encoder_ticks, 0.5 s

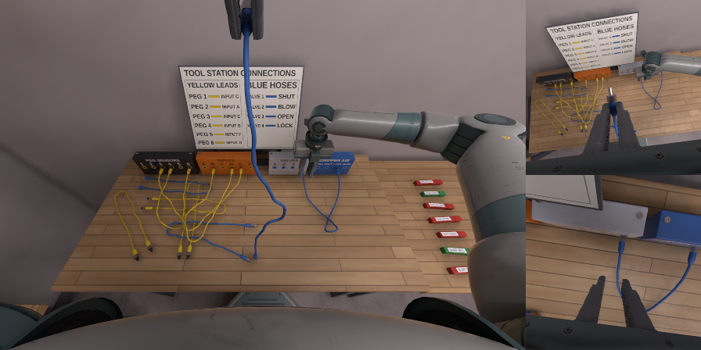R joints 80 37 -95 104 80 -82 68, 584 -173 118, 0 0 -100, 0 -100 0, 30. L joints 147 20 -82 112 125 -95 96, 381 16 648, 42 0 -91, -1 -100 0, 12. Torso joints 833. Base. Head 0 52. Camera 131 -1 701, 61 0 -79, 0 -100 0
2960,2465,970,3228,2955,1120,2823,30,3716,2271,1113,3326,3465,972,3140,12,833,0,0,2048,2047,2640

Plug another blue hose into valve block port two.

2960,2465,970,3228,2955,1120,2824,30,3716,2271,1113,3326,3465,972,3140,0,833,0,0,2048,2047,2640
